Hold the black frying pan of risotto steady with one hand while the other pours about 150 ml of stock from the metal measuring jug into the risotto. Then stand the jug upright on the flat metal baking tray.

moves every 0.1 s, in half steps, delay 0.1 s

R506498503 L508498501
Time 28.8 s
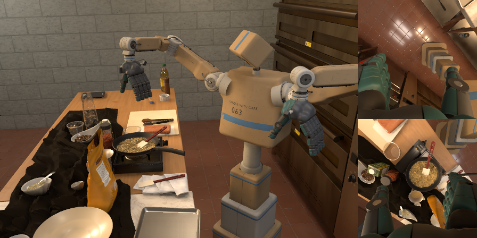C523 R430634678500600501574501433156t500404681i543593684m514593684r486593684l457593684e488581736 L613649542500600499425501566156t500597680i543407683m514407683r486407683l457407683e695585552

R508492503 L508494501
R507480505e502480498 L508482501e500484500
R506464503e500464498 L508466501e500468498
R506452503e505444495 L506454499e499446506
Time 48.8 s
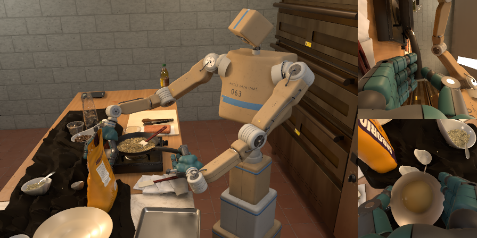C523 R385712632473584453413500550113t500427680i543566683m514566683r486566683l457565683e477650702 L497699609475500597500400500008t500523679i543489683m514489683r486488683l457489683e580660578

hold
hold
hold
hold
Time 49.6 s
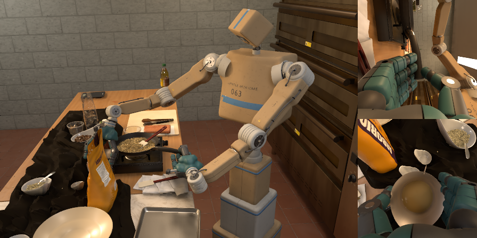C523 R385712632473584453413500550113t500427680i543566683m514566683r486566683l457565683e477650702 L497699609475500597500400500008t500523679i543489683m514489683r486488683l457489683e580660578

hold
hold
hold
hold
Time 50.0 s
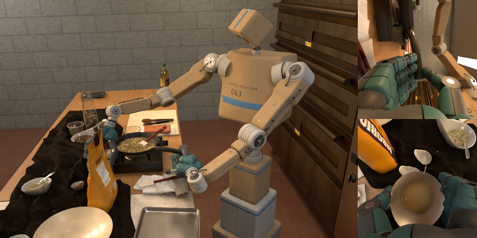C523 R385712632473584453413500550113t500427680i543566683m514566683r486566683l457565683e477650702 L497699609475500597500400500008t500523679i543489683m514489683r486488683l457489683e580660578

hold
hold
hold
hold
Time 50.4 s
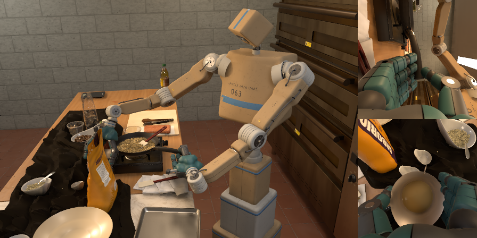C523 R385712632473584453413500550113t500427680i543566683m514566683r486566683l457565683e477650702 L497699609475500597500400500008t500523679i543489683m514489683r486488683l457489683e580660578

hold
hold
hold
hold
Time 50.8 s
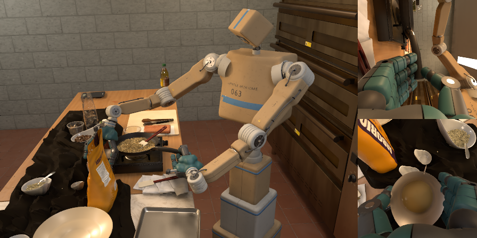C523 R385712632473584453413500550113t500427680i543566683m514566683r486566683l457565683e477650702 L497699609475500597500400500008t500523679i543489683m514489683r486488683l457489683e580660578

hold
hold
hold
hold
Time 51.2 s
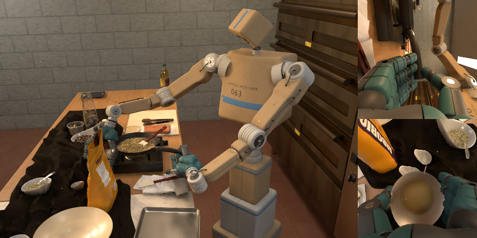C523 R385712632473584453413500550113t500427680i543566683m514566683r486566683l457565683e477650702 L497699609475500597500400500008t500523679i543489683m514489683r486488683l457489683e580660578

hold
hold
hold
hold
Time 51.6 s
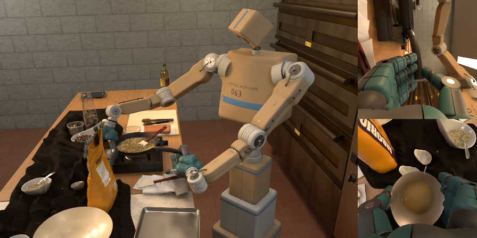C523 R385712632473584453413500550113t500427680i543566683m514566683r486566683l457565683e477650702 L497699609475500597500400500008t500523679i543489683m514489683r486488683l457489683e580660578

hold
hold
hold
hold
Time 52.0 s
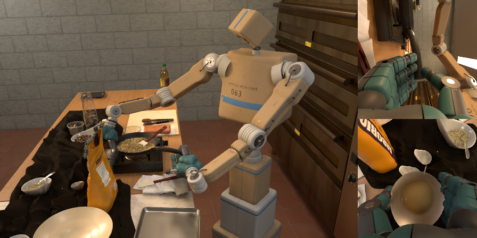C523 R385712632473584453413500550113t500427680i543566683m514566683r486566683l457565683e477650702 L497699609475500597500400500008t500523679i543489683m514489683r486488683l457489683e580660578

hold
hold
hold
hold
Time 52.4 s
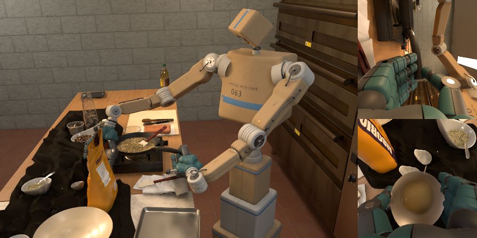C523 R385712632473584453413500550113t500427680i543566683m514566683r486566683l457566683e477650702 L497699609475500597500400500008t500523679i543489683m514489683r486488683l457489683e580660578

hold
hold
Lt500490497m500508497r500508497
hold
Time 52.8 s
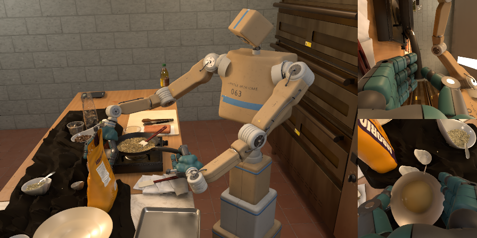C523 R385712632473584453413500550113t500427680i543566683m514566683r486566683l457565683e477650702 L497699609475500597500400500008t500523679i543489683m514489683r486488683l457489683e580660578

L510490504
hold
hold
hold
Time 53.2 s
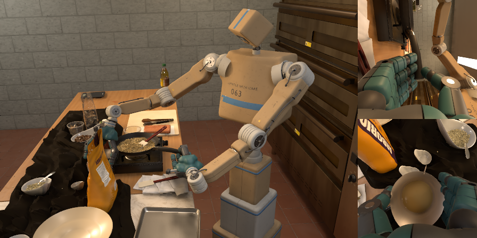C523 R385712632473584453413500550113t500427680i543566683m514566683r486566683l457566683e477650702 L497699609475500597500400500008t500523680i543489683m514489683r486489683l457489683e580660579

hold
hold
hold
hold
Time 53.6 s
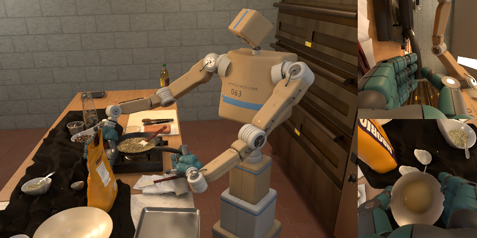C523 R385712632473584453413500550113t500427680i543566683m514566683r486566683l457565683e477650702 L497699609475500597500400500008t500523680i543489683m514489683r486489683l457489683e580660579

hold
hold
hold
hold
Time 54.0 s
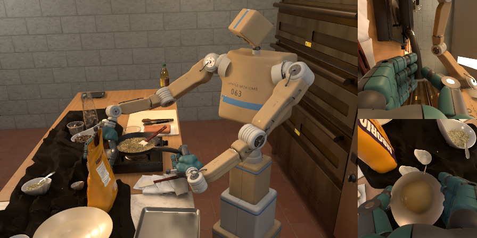C523 R385712632473584453413500550113t500427680i543566683m514566683r486566683l457565683e477650702 L497699609475500597500400500008t500523680i543489683m514489683r486489683l457489683e580660579

hold
hold
hold
hold
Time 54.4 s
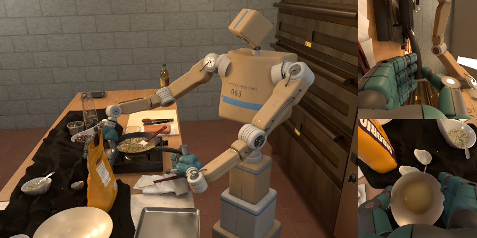C523 R385712632473584453413500550113t500427680i543566683m514566683r486566683l457566683e477650702 L497699609475500597500400500008t500523680i543489683m514489683r486489683l457489683e580660579

hold
hold
hold
hold
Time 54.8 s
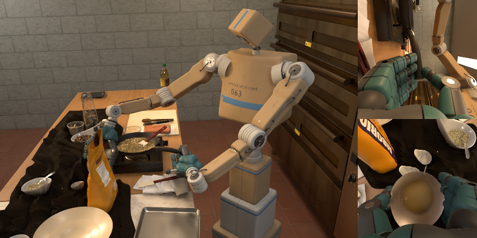C523 R385712632473584453413500550113t500427680i543566683m514566683r486566683l457565683e477650702 L497699609475500597500400500008t500523680i543489683m514489683r486489683l457489683e580660579

hold
hold
hold
hold
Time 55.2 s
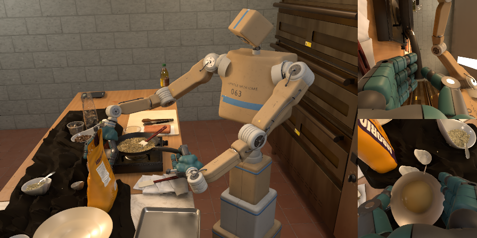C523 R385712632473584453413500550113t500427680i543566683m514566683r486566683l457565683e477650702 L497699609475500597500400500008t500523680i543489683m514489683r486489683l457489683e580660579

hold
hold
hold
hold
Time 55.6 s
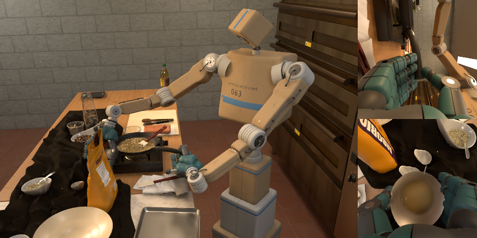C523 R385712632473584453413500550113t500427680i543566683m514566683r486566683l457565683e477650702 L497699609475500597500400500008t500523680i543489683m514489683r486489683l457489683e580660579

hold
hold
hold
hold
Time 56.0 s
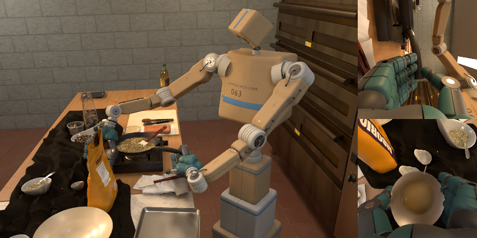C523 R385712632473584453413500550113t500427680i543566683m514566683r486566683l457565683e477650702 L497699609475500597500400500008t500523680i543489683m514489683r486489683l457489683e580660579

hold
Rt500520502i500491501m500491501r500491501l500491501
Rt500508501i500496500m500496500r500496500l500496500
Rt500499500i500501500m500501500r500501500l500501500
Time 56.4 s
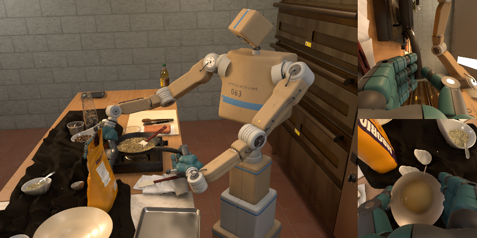C523 R385712632473584453413500550113t500426680i543566683m514566683r486566683l457566683e477650702 L497699609475500597500400500008t500523680i543489683m514489683r486489683l457489683e580660579

Rt500499500i500501500m500501500r500501500l500501500
Rt500499500i500501500m500502500r500501500l500501500
Rt500499500i500502500m500502500r500502500l500502500
R506494501t500497500i500504500m500505500r500504500l500504500
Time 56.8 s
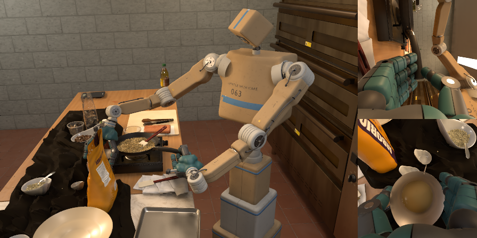C523 R385712632473584453413500550119t500423680i543568683m514568683r486568683l457568683e477650702 L497699609475500597500400500008t500523680i543489683m514489683r486489683l457489683e580660579

Rt500497501i500505500m500507500r500505500l500505500
hold
Rt500500501
Rt500502500m500501500
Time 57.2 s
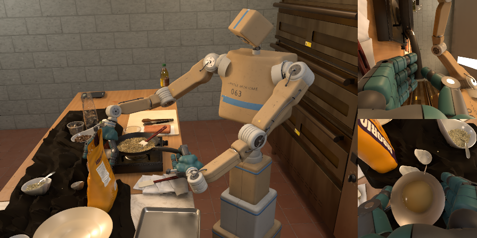C523 R385712632473584453413500550126t500420680i543573683m514573683r486573683l457573683e477650702 L497699609475500597500400500008t500523680i543489683m514489683r486489683l457489683e580660579

Rt500503500
Rt500503500
R502494498
R503494496
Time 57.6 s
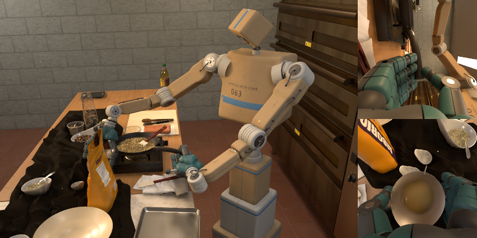C523 R385712632473584453413501550125t500422680i543573683m514573683r486573683l457573683e477650702 L497699609475500597500400500008t500523680i543489683m514489683r486489683l457489683e580660579

R501494496
R501494496t500501500
hold
hold
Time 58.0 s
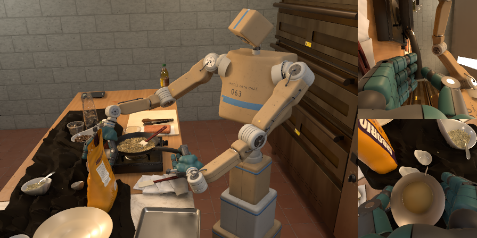C523 R384712631473584453413500550124t500423680i543573683m514573683r486573683l457573683e477650701 L497699609475500597500400500008t500523680i543489683m514489683r486489683l457489683e580660579

hold
hold
hold
hold
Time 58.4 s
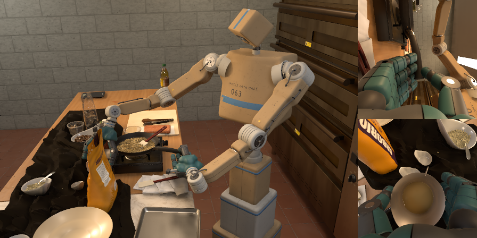C523 R384712631473584453413500550124t500423680i543573683m514573683r486573683l457573683e477650701 L497699609475500597500400500008t500523680i543489683m514489683r486489683l457489683e580660579

hold
Ri500495500m500495500r500495500l500495500
Ri500494500m500494500r500494500l500494500
Ri500494500m500494500r500494500l500494500
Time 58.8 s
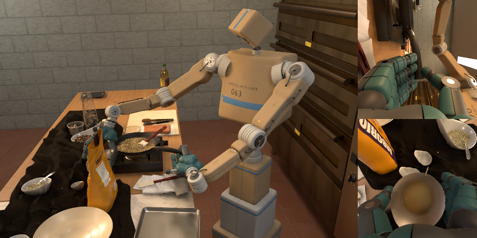C523 R384712631473584453413500550123t500423680i543573683m514573683r486573683l457573683e477650701 L497699609475500597500400500008t500523680i543489683m514489683r486489683l457489683e580660579

Ri500494500m500499500r500499500l500494500
Ri500493500l500493500
hold
hold
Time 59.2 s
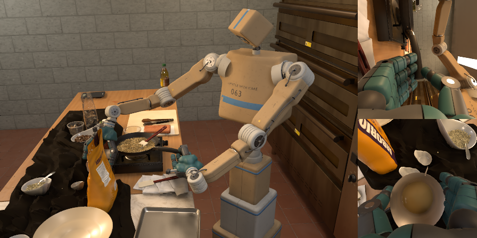C523 R384712631473584453413500550119t500423680i543568683m514568683r486568683l457568683e477650701 L497699609475500597500400500008t500523680i543489683m514489683r486489683l457489683e580660579

Ri500493501l500493501
hold
hold
hold
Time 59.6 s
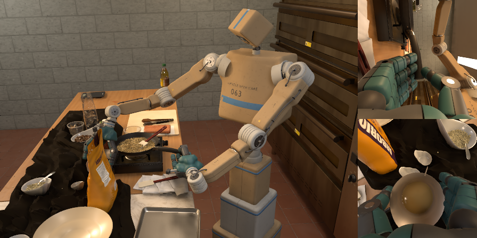C523 R384712631473584453413500550119t500423680i543567683m514567683r486567683l457567683e477650701 L497699609475500597500400500008t500523680i543489683m514489683r486489683l457489683e580661579

hold
Ri500499500l500499500
Rt500508502i500496501m500496501r500496501l500496501
Rt500518503i500493501m500493501r500493501l500493501
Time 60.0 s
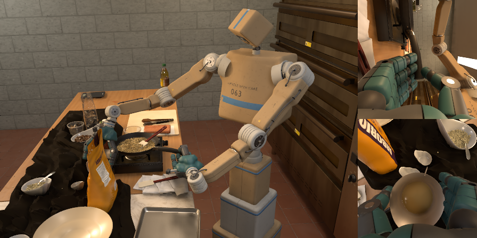C523 R384712631473584453413500550119t500422680i543567683m514567683r486567683l457567683e477650701 L497699609475500597500400500008t500523680i543489683m514489683r486489683l457489683e580661579

Rt500526502i500489501m500488501r500488501l500489501
Ri500489500l500489500
hold
hold
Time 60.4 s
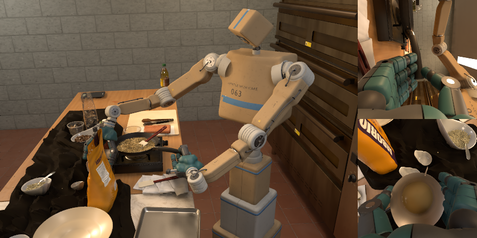C523 R384712631473584453413500550114t500426680i543566684m514566684r486566684l457566684e477650701 L497699609475500597500400500008t500523680i543489683m514489683r486489683l457489683e580661579

hold
hold
hold
hold
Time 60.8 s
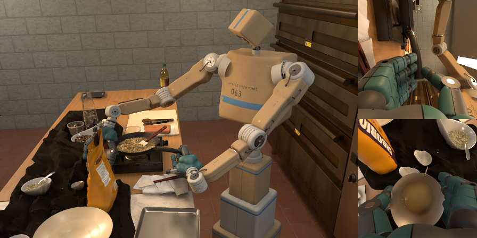C523 R384712631473584453413500550114t500426680i543565683m514566683r486565683l457565683e477650701 L497699609475500597500400500008t500523680i543489683m514489683r486489683l457489683e580660579

hold
hold
hold
hold
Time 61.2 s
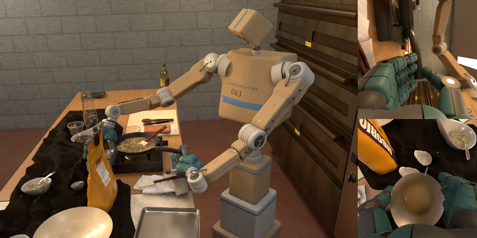C523 R384712631473584453413500550114t500426680i543565683m514566683r486565683l457565683e477650701 L497699609475500597500400500008t500523680i543489683m514489683r486489683l457489683e580660579

hold
hold
hold
hold
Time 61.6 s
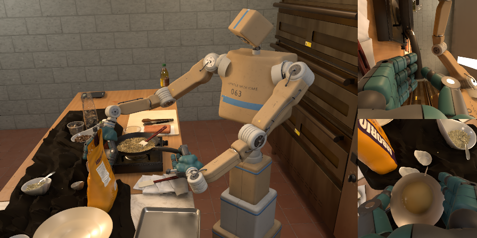C523 R384712631473584453413500550114t500426680i543565683m514566683r486565683l457565683e477650701 L497699609475500597500400500008t500523680i543489683m514489683r486489683l457489683e580660579

hold
hold
hold
hold
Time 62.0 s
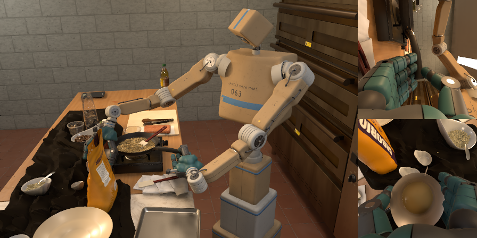C523 R384712631473584453413500550114t500426680i543565683m514566683r486565683l457565683e477650701 L497699609475500597500400500008t500523680i543489683m514489683r486489683l457489683e580660579

hold
hold
hold
hold
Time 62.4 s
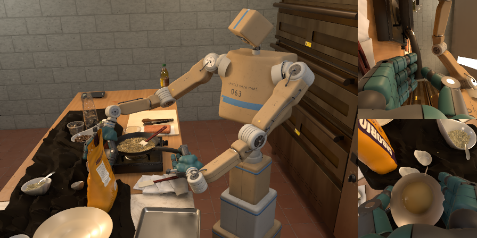C523 R384712631473584453413500550114t500426680i543565683m514566683r486565683l457565683e477650701 L497699609475500597500400500008t500523680i543489683m514489683r486489683l457489683e580660579

hold
hold
hold
hold
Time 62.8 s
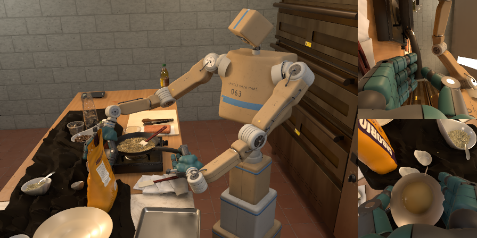C523 R384712631473584453413500550114t500426680i543565683m514566683r486565683l457565683e477650701 L497699609475500597500400500008t500523680i543489683m514489683r486489683l457489683e580660579

hold
hold
hold
hold
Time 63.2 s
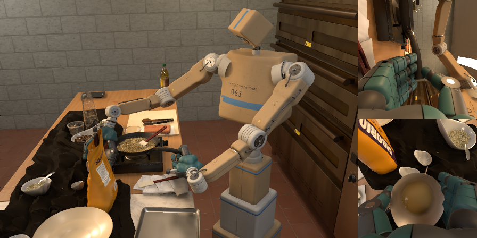C523 R384712631473584453413500550114t500426680i543565683m514566683r486565683l457565683e477650701 L497699609475500597500400500008t500523680i543489683m514489683r486489683l457489683e580660579

hold
hold
hold
hold
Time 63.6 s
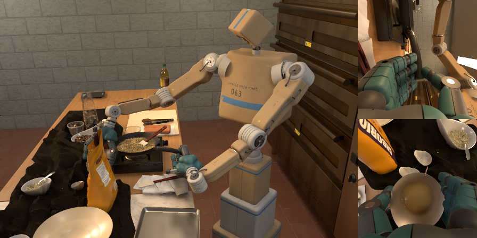C523 R384712631473584453413500550114t500426680i543565683m514566683r486565683l457565683e477650701 L497699609475500597500400500008t500523680i543489683m514489683r486489683l457489683e580660579

hold
hold
hold
hold
